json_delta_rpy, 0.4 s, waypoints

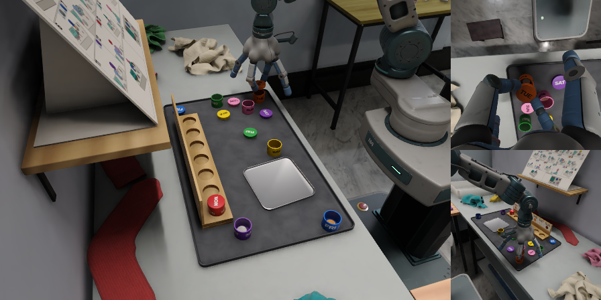R 385 -331 74, 0 0 -100, 77 64 0, 32, tips 0 -25 156, 100 0 155, 0 26 157, -98 0 156. Base. Camera 746 526 650, -20 -70 -69, -96 28 -1

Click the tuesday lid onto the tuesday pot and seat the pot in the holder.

{"arm": {"position": {"x": 0.0, "y": 0.0, "z": -16.0}, "rotation": {"roll": -0.1, "pitch": 0.0, "yaw": 0.0}, "grip": 0.11, "thumb": {"thumb_x": 0.0, "thumb_y": 22.3, "thumb_z": -11.7}, "index": {"index_x": -0.3, "index_y": 0.0, "index_z": 0.2}, "middle": {"middle_x": 0.0, "middle_y": -36.0, "middle_z": -22.5}, "ring": {"ring_x": -0.5, "ring_y": 0.0, "ring_z": -0.5}}, "base": {"forward": 0.3, "left": 0.0, "turn_left": 0.0}}
